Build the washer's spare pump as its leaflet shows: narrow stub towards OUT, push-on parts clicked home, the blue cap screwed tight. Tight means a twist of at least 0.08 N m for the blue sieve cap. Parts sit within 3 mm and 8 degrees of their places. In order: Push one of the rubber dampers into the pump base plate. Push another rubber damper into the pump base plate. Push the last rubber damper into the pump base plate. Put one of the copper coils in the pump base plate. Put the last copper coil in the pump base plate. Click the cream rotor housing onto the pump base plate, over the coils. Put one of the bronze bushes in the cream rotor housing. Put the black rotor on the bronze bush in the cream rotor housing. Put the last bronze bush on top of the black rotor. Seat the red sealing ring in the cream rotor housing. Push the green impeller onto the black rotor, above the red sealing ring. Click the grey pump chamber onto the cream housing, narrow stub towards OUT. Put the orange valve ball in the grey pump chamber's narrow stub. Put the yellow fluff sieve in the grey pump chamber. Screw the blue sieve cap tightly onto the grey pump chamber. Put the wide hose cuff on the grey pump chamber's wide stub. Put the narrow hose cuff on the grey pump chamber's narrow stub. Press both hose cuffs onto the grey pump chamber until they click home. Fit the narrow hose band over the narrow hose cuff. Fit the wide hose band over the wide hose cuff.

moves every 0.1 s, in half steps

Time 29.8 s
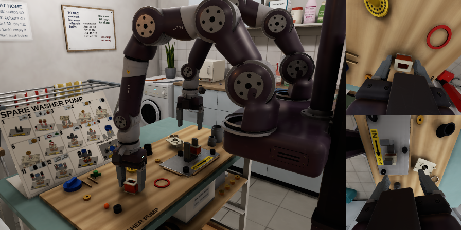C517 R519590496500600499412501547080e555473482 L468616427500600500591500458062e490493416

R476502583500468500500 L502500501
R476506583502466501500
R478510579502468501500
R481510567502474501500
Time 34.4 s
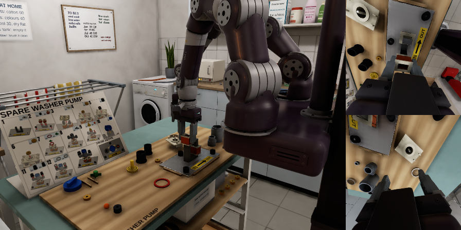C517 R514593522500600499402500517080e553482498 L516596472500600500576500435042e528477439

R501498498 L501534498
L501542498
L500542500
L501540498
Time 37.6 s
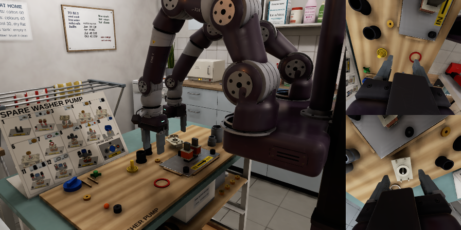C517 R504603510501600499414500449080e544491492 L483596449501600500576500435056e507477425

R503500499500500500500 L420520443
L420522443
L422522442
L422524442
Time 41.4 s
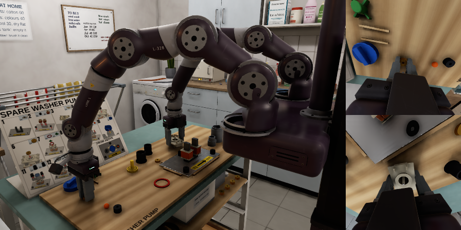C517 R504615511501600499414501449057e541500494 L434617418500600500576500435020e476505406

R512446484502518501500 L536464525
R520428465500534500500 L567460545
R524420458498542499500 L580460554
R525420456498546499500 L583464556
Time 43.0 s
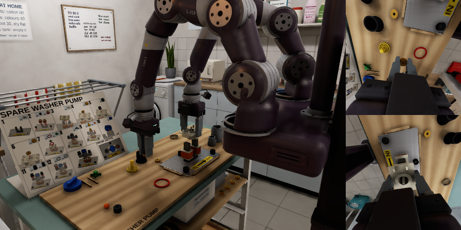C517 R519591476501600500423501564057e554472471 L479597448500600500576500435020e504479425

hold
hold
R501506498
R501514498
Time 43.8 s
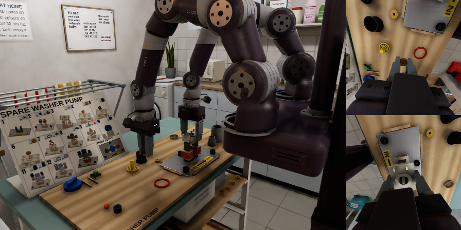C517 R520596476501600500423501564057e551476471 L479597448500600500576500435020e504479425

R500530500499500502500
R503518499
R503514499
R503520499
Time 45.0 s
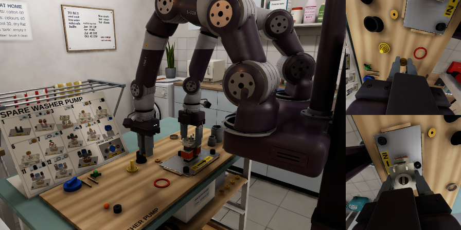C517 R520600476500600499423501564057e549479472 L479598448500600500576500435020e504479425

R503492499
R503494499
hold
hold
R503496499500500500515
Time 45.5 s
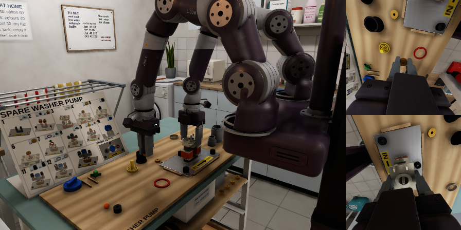C517 R520600476500600499423501564057e549479472 L479597448500600500576500435020e504479425

hold
hold
hold
R503492502
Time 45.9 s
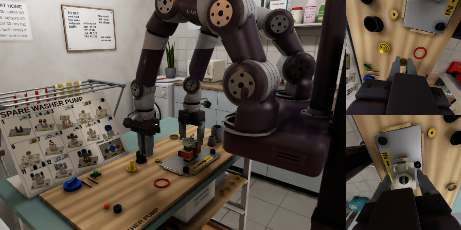C517 R520600476500600499423501564072e549479472 L479597448500600500576500435020e504479425

R505460512500496500500
R507428525501492498500
R510434552501484498500
R514458577500476500500 L510494503
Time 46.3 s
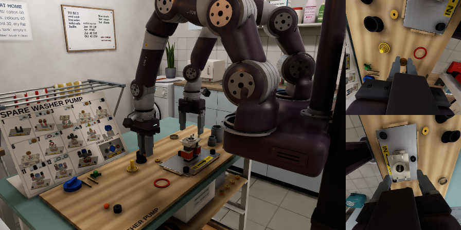C517 R521588482500600499419501559072e556471475 L479597448500600500576500435020e504479425

R515488591500472500500 L536480525
R513512595501470498500 L565466548
R514530593503470499500 L580460557
R516540589502472501500 L585460557
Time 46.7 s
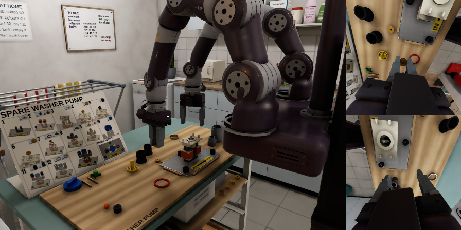C517 R523590503501600499408501540072e557473487 L490591456499600500576500435020e514474428

R515544587502474501500 L585464557
R515546584503474499500 L585472557
R513540571503476499500 L587486558
R509532553502482501500 L585502557
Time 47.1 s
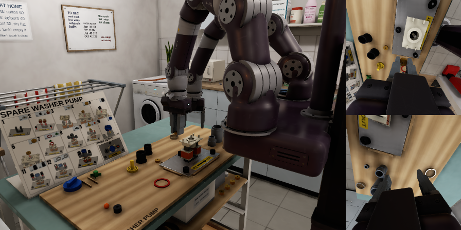C517 R526600520501600498402502521072e556483499 L509586469499600499576501435020e526470433

R507516529 L572512548
R504504509 L556514536
L531510518
hold
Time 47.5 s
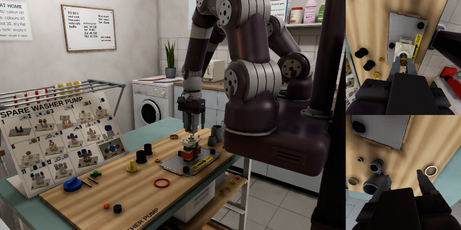C517 R527602524501600499402501518072e556485502 L521588477499600499576500435020e531473439

hold
hold
R501498498500498500500
R501498498
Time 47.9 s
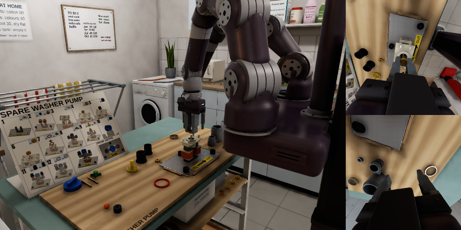C517 R527602524501600499401501517072e556485502 L521588477500600500576500435020e531473439

hold
L500498496
hold
hold
hold
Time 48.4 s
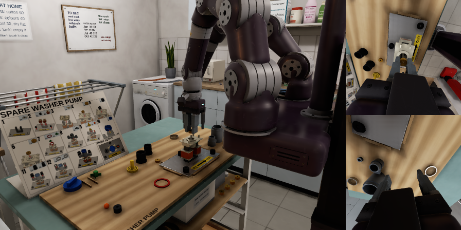C517 R527602524501600499401501517072e556485502 L521588476500600500576500435020e531473439

L501508498
L501514498
L501514498
L501512498
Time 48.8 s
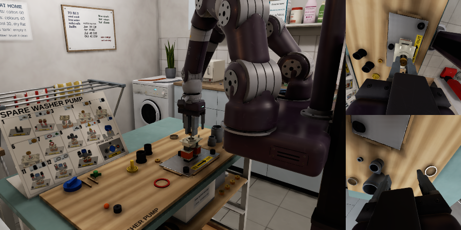C517 R527602524501600499401501517072e556485502 L521591477500600500576500435020e531475440

L501514498
L501516498
L501512498
L501506498
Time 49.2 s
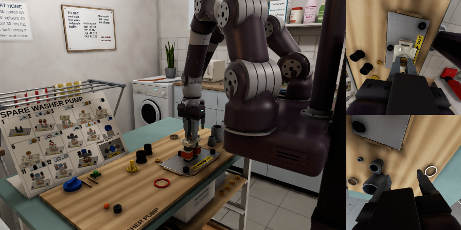C517 R527602524501600499401501517072e556485502 L521594477500600500576500435020e530477442

L501502498
hold
hold
L501498498500500500522
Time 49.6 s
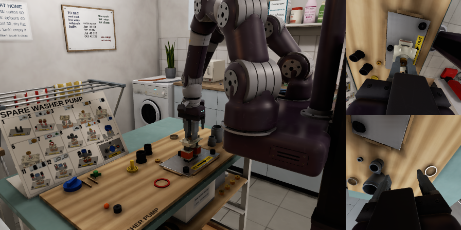C517 R527602524501600499401501517072e556485502 L521595477500600500576500435021e530477442

hold
hold
hold
L502496497
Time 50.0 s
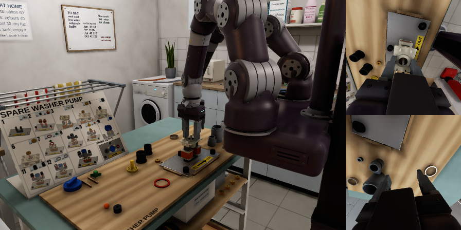C517 R527602524501600499401501517072e556485502 L521595477500600500576500435042e530477442

L502486497
L497474494500498500500
L478462469500486500500
L459458442500474500500
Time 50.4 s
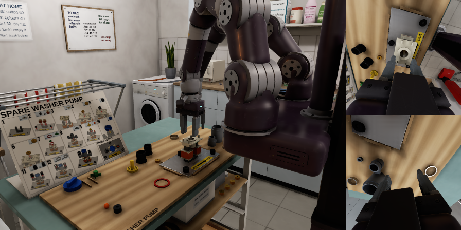C517 R527602524501600499401501517072e556485502 L518588472500600500581500441042e530473438

L448470429500468500500
Re499502502 L446488426500464500500e475486451
L444506425499464502500
L446516426497464501500
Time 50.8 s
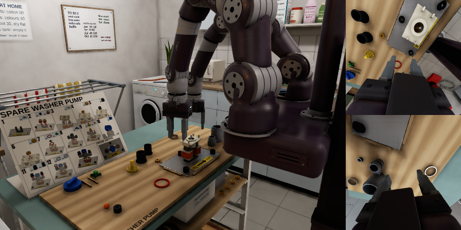C517 R527602524501600499401501517072e556485502 L505587457500600501593500464042e524469427

L446520426497464501500
L446524426499464502500
L445526423499464502500
L445526423497464501500
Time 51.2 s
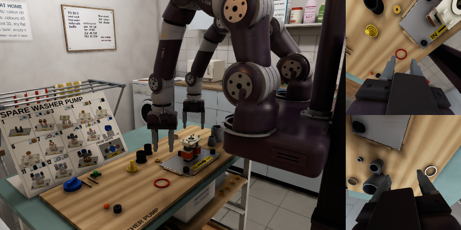C517 R527602524501600499401501517072e556485502 L494592443501600501599499487042e514471421

L447528424496464502500
L446530426498464503500
L444530425499462502500
L444532425499462502500
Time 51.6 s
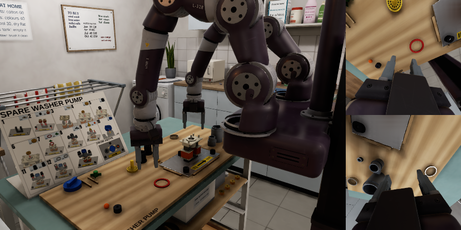C517 R527602524501600499401501517072e556485502 L480599426501600501598499519042e503476414

L446534426499464502500
L447534424497464501500
L445534423496464502500
L447534427496466502500
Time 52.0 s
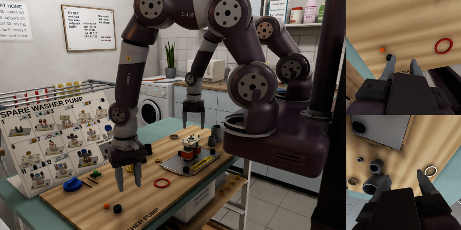C517 R527602524501600499401501517072e556485502 L467607410501600500590499544042e493483404

L455530438499470502500
L465522453499476502500
L481510473
L496502491
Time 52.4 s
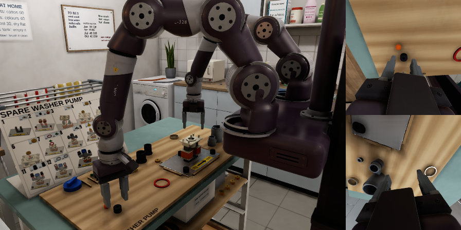C517 R526602524501600499401501517072e556485502 L460611402501600500583499556042e487489397

hold
L504498500499498502500
hold
L501500498500500500500
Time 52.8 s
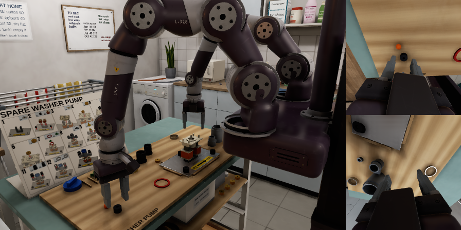C517 R527602524501600499401501517072e556485502 L460611402500600500582500557042e487489397

hold
L502498501
L502500501
L503514502
L503528502
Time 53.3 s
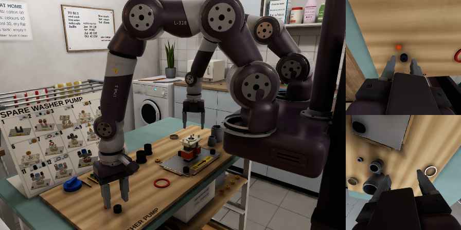C517 R527602524501600499401501517072e556485502 L461613402500600500582500557042e486490397

L503526502
L503518499
hold
hold
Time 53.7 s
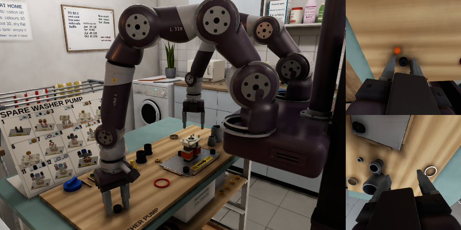C517 R526602524501600499401501517072e556485502 L461617402501600500582500557042e484494398

hold
L502498501
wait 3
L503498502
hold
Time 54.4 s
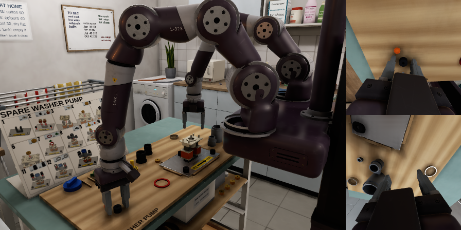C517 R527602524501600499401501517072e556485502 L461617402500600500582500557042e484494398

hold
hold
L503496499500500500472
hold
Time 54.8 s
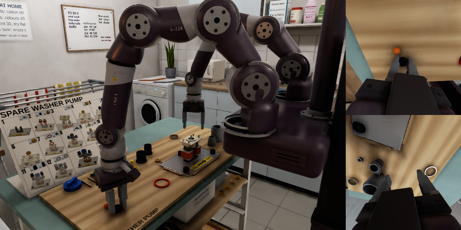C517 R527602524501600499401501517072e556485502 L461617402500600500582500557021e485494398

hold
hold
L500492500
L500478500
L516466516500508500500
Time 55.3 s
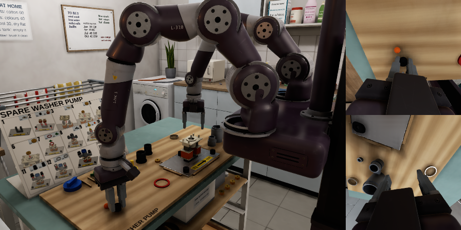C517 R526602524501600499401501517072e556485502 L460615402500600500582500557021e485492398

L541460546500522500500
L554458567500532500500
L557458574500536500500
L560460573501536498500
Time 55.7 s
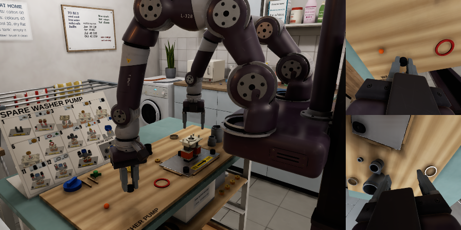C517 R527602524501600499401501517072e556485502 L470606415499600499592501538021e494483407

L560460573501536498500
L558462572501536498500
L559462570502536497500
L559464570502536497500
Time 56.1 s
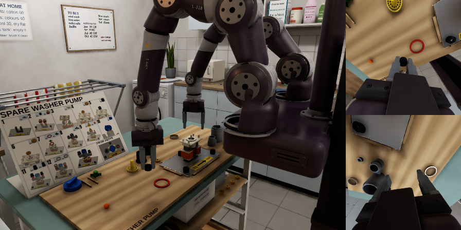C517 R527602524501600499401501517072e556485502 L483598430499600499599501512021e505475416

L560466573501536498500
L557466574501536498500
L558466572502536497500
L558470572502536497500
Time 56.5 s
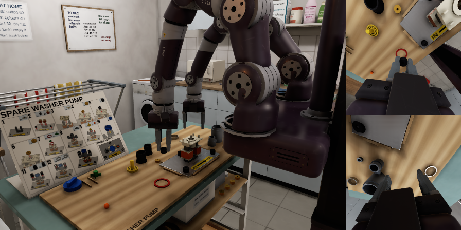C517 R527602524501600499401501517072e556485502 L496591446499600499599501484021e516470423

L558470572501536498500
L558472572501536498500
L558474572501536498500
L556484571501536498500
